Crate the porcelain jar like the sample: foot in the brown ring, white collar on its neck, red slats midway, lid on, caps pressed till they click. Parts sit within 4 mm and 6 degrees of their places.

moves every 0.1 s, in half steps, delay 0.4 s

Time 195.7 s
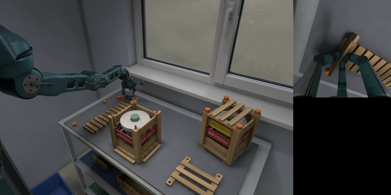C532 R465676535500600500436500423002t500487652i506504650m494503649e426605463

R500454500i483486486m515487488e500456500
R499458498i484486486m515487488e500456500
R500456500i484486486m514487488e500454500
R500456500i484485486m514487488e500454500
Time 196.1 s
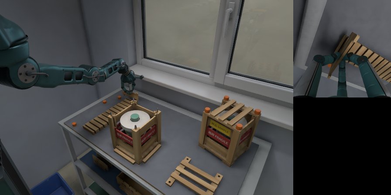C532 R465665535500600500436500423002t500487652i506504650m494504649e426597462

R500456500i484485487m514487489e502454501
R501456498i485485487m514487489e500456500
R501456498i485485487m513487489e500454500
R500454500i485485487m513487489e500452500
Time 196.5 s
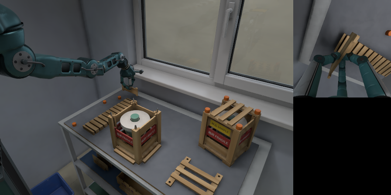C532 R465656534500600500436500423002t500487652i506504650m494504649e425588462

R500454500i486485487m513487489e500452500
R500456500t500523485i486485487m512487489e499452502
R500464500i486485487m512487489e501448502
R500474500t500524485i486485487m512486489e503456505
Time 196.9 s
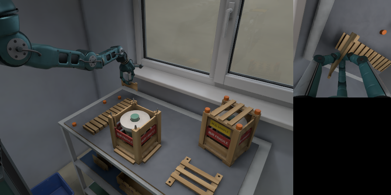C532 R465645534500600500436500423002t500487652i506504650m494504650e426576462

Rt500525484i485484486m513486488
Rt500524486i477487481m522487482
hold
hold
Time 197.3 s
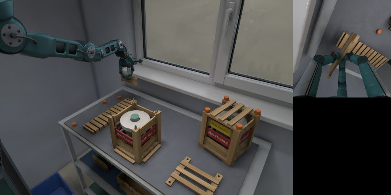C532 R465637534500600500436500423002t500487652i506503650m494504649e426566463

hold
R507486490499526504500
R516474480500550508500
R524470476500564508500
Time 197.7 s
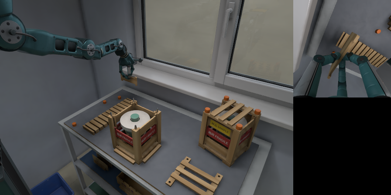C532 R465637534500600500436500423001t500487652i506503650m494503649e426565463

R525476470500566508500t500523486i478487482m521488483
R527480466498568506500
R528484462498568506500
R530484463501566504500
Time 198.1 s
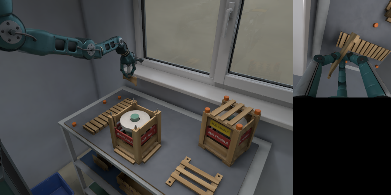C532 R467634532496600500420497440001t500487652i506503650m494503649e426565463

R531486459501566502500
R531490457499568502500
R531490457499568502500
R534492454501566502500
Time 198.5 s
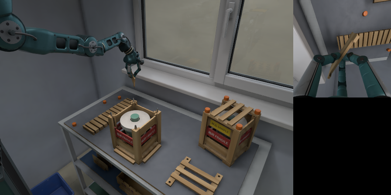C532 R473630525492600503402493484001t500487652i506503650m494503649e429562463

R535494452501566502500
R535496450503566503500
R535494450504566501500
R534496447503568503500
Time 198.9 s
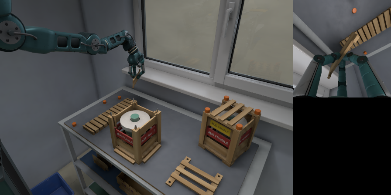C532 R479628517494599508406491532001t500487652i506503650m494503649e433559462

R535496450503568503500
R536496448505566504500
R537498446506566502500
R537500446506566502500
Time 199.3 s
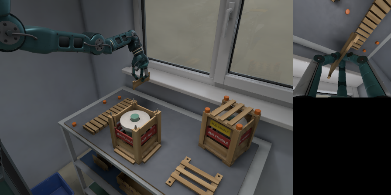C532 R487627507497599513431489571001t500487652i506503650m494503649e438559459

R536498448505566504500
R536498448507566504500
R536498448507566504500
R535500446508566502500
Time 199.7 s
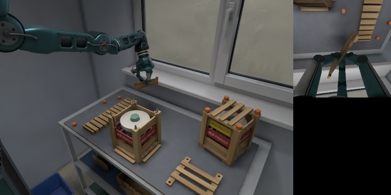C532 R495627496503598517472484595001t500487652i506503650m494503649e445557454

R536498448508566502500
R534502447507566504500
R537498451507566504500
R535500450507566504500
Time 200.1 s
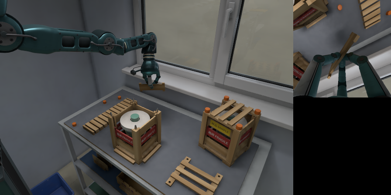C532 R503627486509598519519479596001t500487652i506503650m494503649e452555449

R535498450508566502500
R534498449507566504500
R531500451507566506500
R531496453507566506500
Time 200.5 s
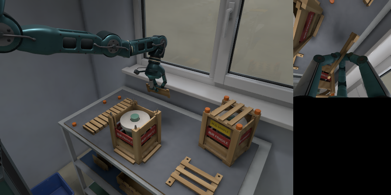C532 R511627475516597518562475575001t500487652i506503650m494503649e458555441

R527498452507566506500
R525494451507566506500
R522496452507566506500
R520494454506566508500
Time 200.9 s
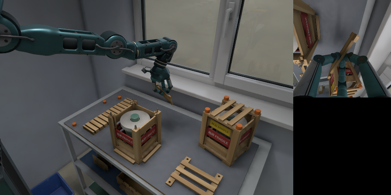C532 R518627464521597513592475531001t500487652i506503650m494503649e465553431

R518494451506568508500
R517492451504568507500
R510492451504566507500
R502488451506566508500
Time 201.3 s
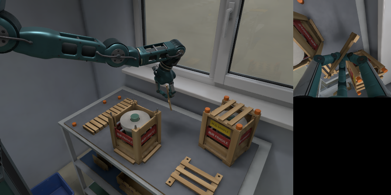C532 R523626455522597508597479490001t500487652i506503650m494503649e466558424

R494488448506566508500
R484488449507566506500
R471488450507566506500
R451488452508566509500
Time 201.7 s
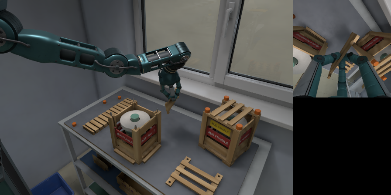C532 R526624445518598501582485445001t500487652i506503650m494503649e467565416

R436486456510566509500
R418486459510566509500
R402488463510566509500
R391490468507564510500
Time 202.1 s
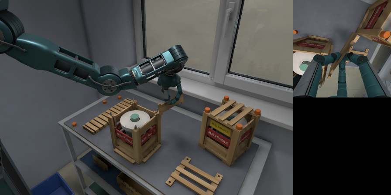C532 R521621434513599499548492413001t500487652i506503650m494503649e461578408

R385490473507564512500
R384492476505562512500
R387496479505560512500
R399498483503556511500
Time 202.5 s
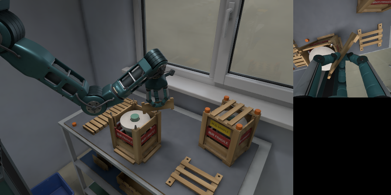C532 R503618426507600502504501400001t500487652i506503650m494503649e447594400

R414500487502552513500
R436502490501544511500
R455504491500534508500
R476504495498518506500
